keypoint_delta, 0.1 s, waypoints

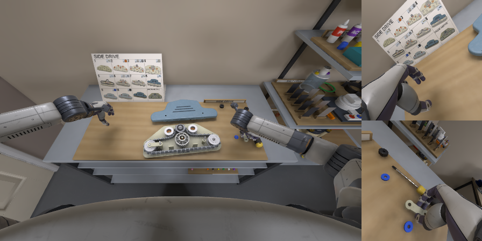R 354 641 355, 0 100 0, 99 0 16, 15, tips 15 32 124, 23 63 125, 6 63 125, -10 41 57, -22 41 52. L -361 534 395, 0 100 0, 5 0 -100, 49, tips 15 -15 124, 24 -79 126, 7 -79 126, -10 -40 66, -22 -39 60. Base. Head 0 54. Camera 675, 0 81 58, 100 0 0

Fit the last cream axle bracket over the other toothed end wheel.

R470466498516500497485500501t501513496i499494498m500494498r500501499l500500500 L500500500500499495500499504t500500500i500500500m500500500r500500500l500500500 B500500500 E499500
